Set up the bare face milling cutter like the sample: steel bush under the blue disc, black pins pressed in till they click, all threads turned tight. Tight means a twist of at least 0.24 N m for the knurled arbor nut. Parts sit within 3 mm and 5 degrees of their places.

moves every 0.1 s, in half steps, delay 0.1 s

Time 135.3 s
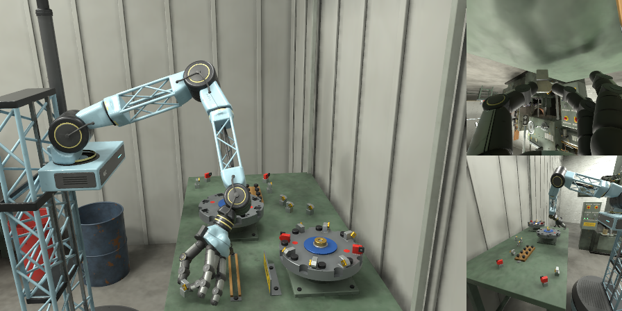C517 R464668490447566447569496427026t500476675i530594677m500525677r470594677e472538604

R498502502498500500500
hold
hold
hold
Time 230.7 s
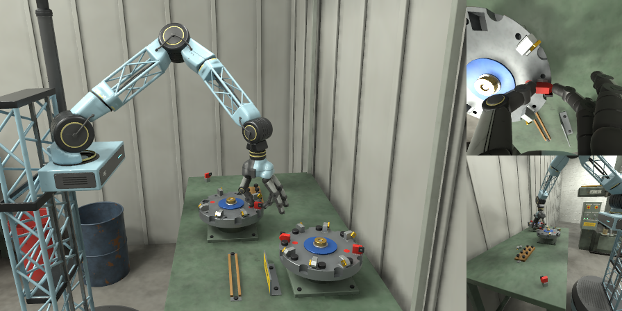C517 R520650583500600500594500466026t500474675i530596676m500524677r470595676e446505634

Rt500499500i500501500m500499500
R500498500i500501500m500501500
hold
Rt500500499
Rt500499500m500500499
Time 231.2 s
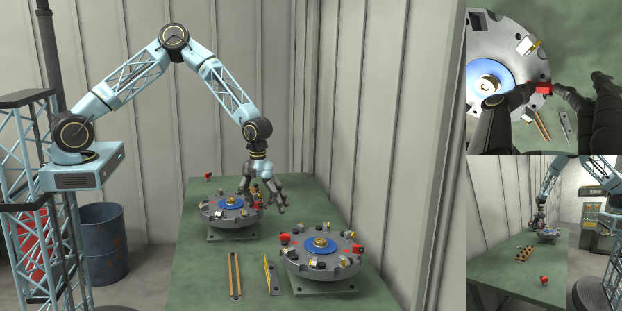C517 R520650583500600500594500466031t500472675i530596676m500527678r470595676e446505634

Rt500497500m500502500
Rt500497500m500503500
R498498500m500502500
R498488500i500512494r500512494
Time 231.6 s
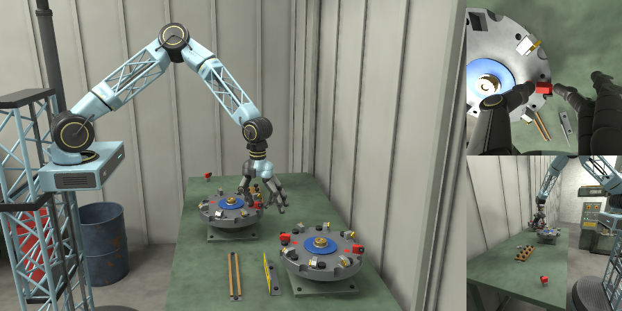C517 R520649583500600500594500466036t500469675i530596676m500529678r470595676e446505634

R500474502498502500500t500498500i500517490m500502500r500517491
R506456515498506500500t500496500i500520487m500504500r500520487
R511446536496512501500i500516488r500515489
R521454565492522503500i500512491r500513490e472512569
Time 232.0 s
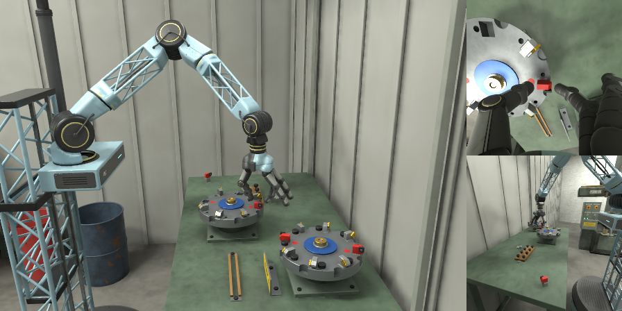C517 R521643585500600499593499463041t500467675i530614666m500531678r470613666e443502636

R531472595487532506500i500508494r500509493e479540592
R539490616487538508500e487564597
R542504621487540508500r500503498e496580592
R542516621487540508500i500502498e505590579
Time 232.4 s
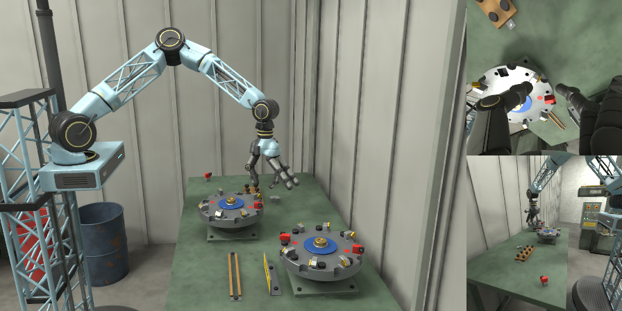C517 R527637606495599491581499442044t500465675i530623659m500533678r470623658e439509652

R544524623486540510500e514594560
R542534619488540511500e524600544
R541540615490540511500e533602527
R538548608492538511500e541602508
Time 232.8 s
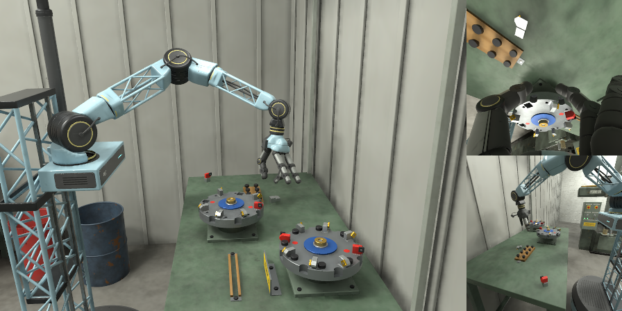C517 R536643631483597484560497420044t500465675i530623659m500533678r470625657e441529666

R537556602494536511500e548602490
R534564591497530510500e549598478
R528568574497526508500e546594472
R518564549499518506500e536576473
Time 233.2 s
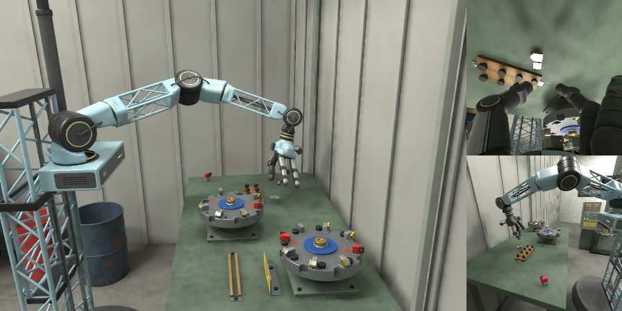C517 R543655652472595484538496408044t500465675i530623659m500533678r470625657e450551666

R511556526501510504500e523558479
R505538509e514530486
R502524502e505510493
R502510500e498504500
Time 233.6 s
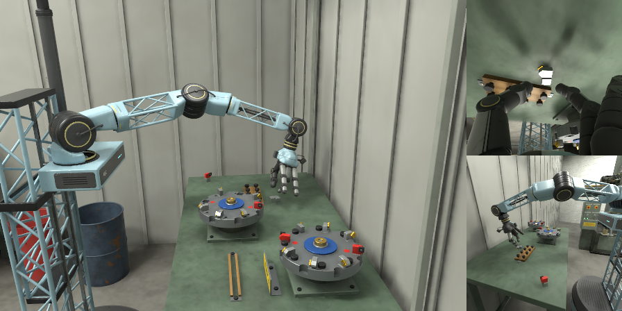C517 R545665658468594485532496405044t500465675i530623659m500533678r470625657e456565662

Re500502500
hold
hold
R499504496
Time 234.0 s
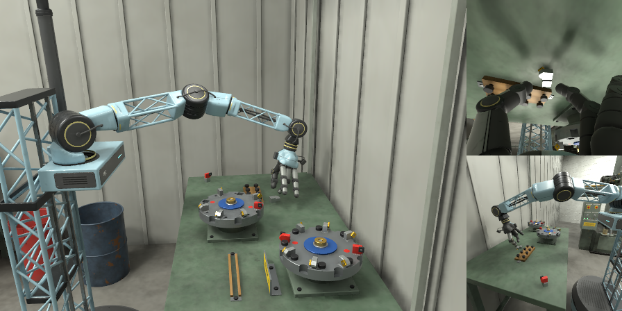C517 R545666658468594486532497405044t500465675i530623659m500533678r470625657e456565661

R499510494500502498500
R499520494
R499526494500502500500
R501532496
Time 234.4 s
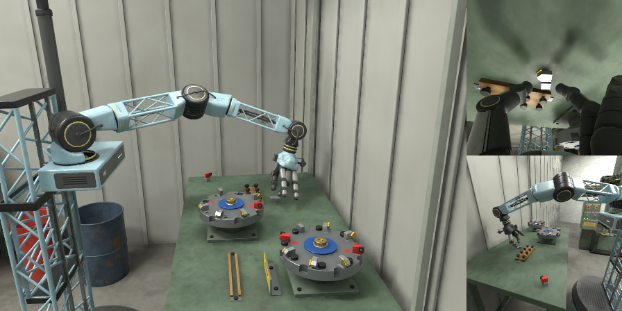C517 R545669657469594486531497405044t500465675i530623659m500533678r470625657e456566662

R502532498t500501500i500502498m500499500
R500524500t500504500m500496500
R500520498
R500512498t500504500m500496500
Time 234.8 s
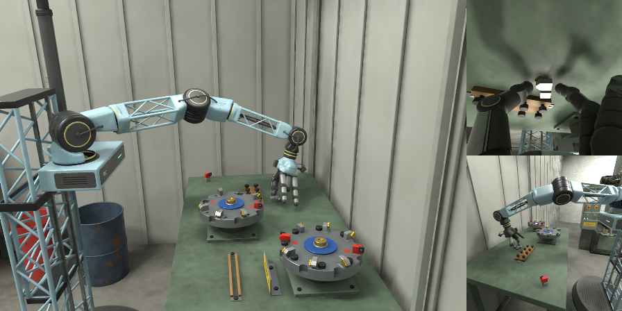C517 R545675657469594487531497405040t500467675i530622659m500531678r470625657e458570660

R500508500t500504500m500496500
Rm500496501
Rt500504501m500496501
Rm500496500
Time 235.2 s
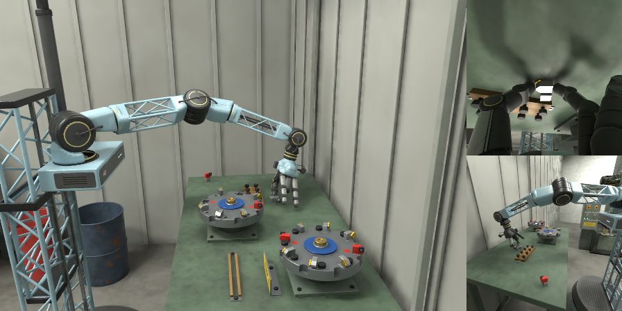C517 R545677657469594487531497405032t500471675i530622659m500526678r470625657e458571660

Rt500504501m500499500
Rt500501500m500498499
Rt500511496i500501499m500482494r500498502
R498504498t500521492i500497502m500467486r500494505
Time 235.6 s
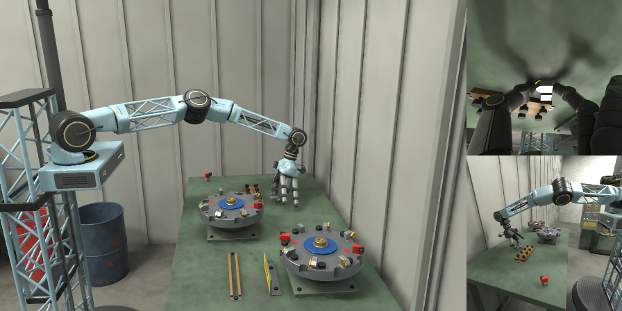C517 R545676657469594487531497405031t500471676i530622659m500525678r470625657e458571660

R498496498t500528488i500493505m500458479r500493506
R498484498i500492506r500492506
R500464498498500498500t500526489i500495504m500462481r500492506
R500450500501498496500t500526489i500498501m500461480r500492506e485468518
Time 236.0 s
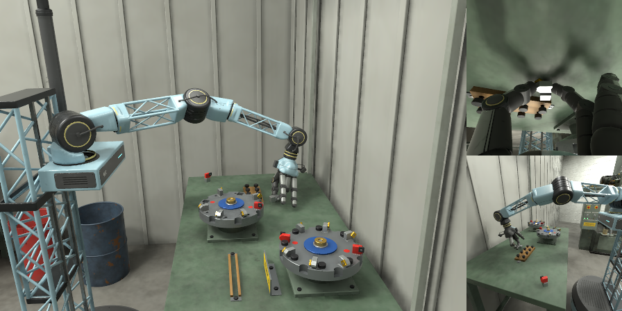C517 R545675656469594487530497405026t500473675i530610669m500523678r470616664e458570660

R502444498503494492500t500528488m500459479r500492505e476456525
R507448495504492486500i500499500r500492505e472442527
R511456493507490481500i500495503r500492505
R511466491507486479500i500493504r500492505
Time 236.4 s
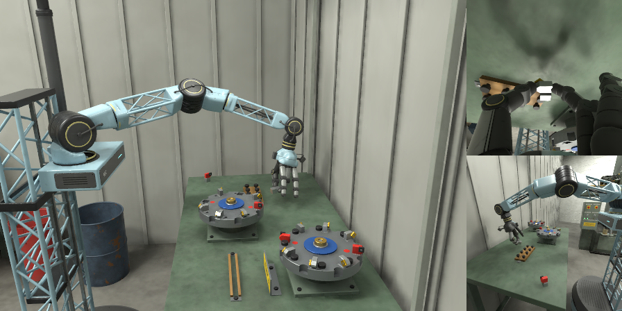C517 R547664656477597488534497406026t500473675i530608670m500523678r470607670e453560665

R511474491509484477500i500493504r500493504
R513478492509484475500
R514482490509486475500i500496502
R511488491511486477500r500498501
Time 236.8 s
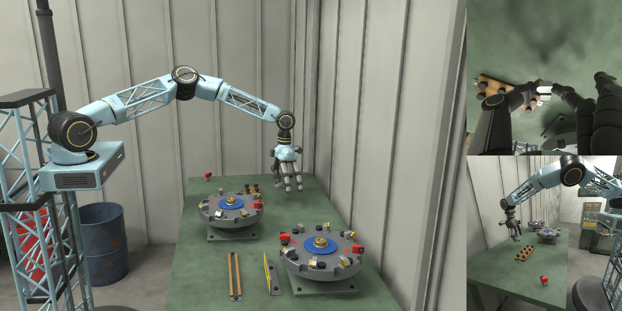C517 R550659654495600494545496411026t500473675i530601674m500523678r470599675e446547670

R511492491513484478500
R512492489513484478500i500497501r500498501
R512494489513486478500e490454486
R514496490515486478500e497456477
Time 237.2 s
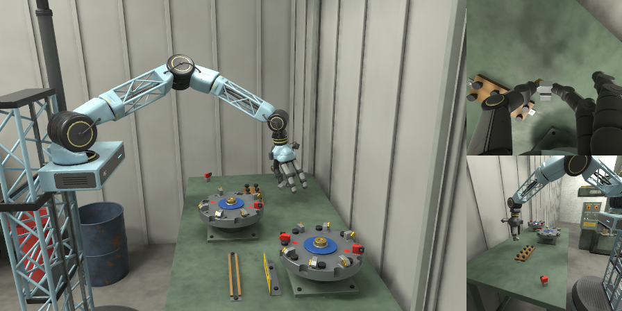C517 R553657652514599505555496417026t500473675i530597676m500523678r470598675e442533668

R514498490515486478500i500498501r500499500
R514498488515486478500
R514500490517486480500
R514502490517484480500r500498501
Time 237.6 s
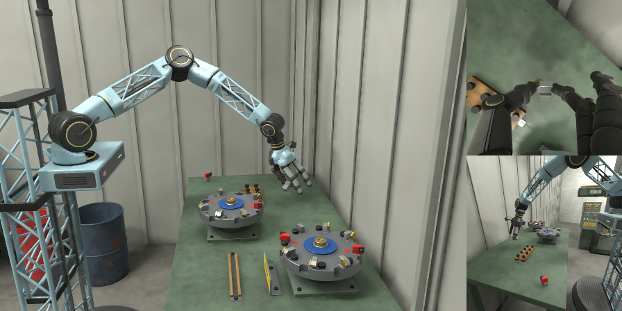C517 R556657651527595517562496422026t500473675i530595676m500523678r470596676e443526662

R514502488519484480500
R514502488519484480500
R514504488519486482500
R514508490521486483500
